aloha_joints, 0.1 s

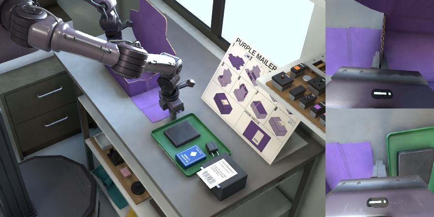R joints 71 45 -111 73 -46 -6 121, 522 -312 13, 14 1 -99, -4 -100 -2, 0. L joints 61 26 -94 72 -54 -27 126, 533 121 17, 23 -1 -97, -4 -100 0, 3. Torso joints 804. Base. Camera -205 -1352 1282, 39 60 -69, 84 -54 1
[1.070, 0.458, -1.647, 1.257, -0.941, -0.473, 2.196, 0.02, 1.244, 0.784, -1.939, 1.265, -0.806, -0.105, 2.112, 0.00, 0.804, 0.000, 0.000, 0.000]

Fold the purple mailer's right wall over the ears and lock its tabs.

[1.061, 0.449, -1.655, 1.237, -0.921, -0.466, 2.182, 0.00, 1.240, 0.769, -1.934, 1.265, -0.809, -0.108, 2.119, 0.00, 0.803, 0.000, 0.000, 0.000]
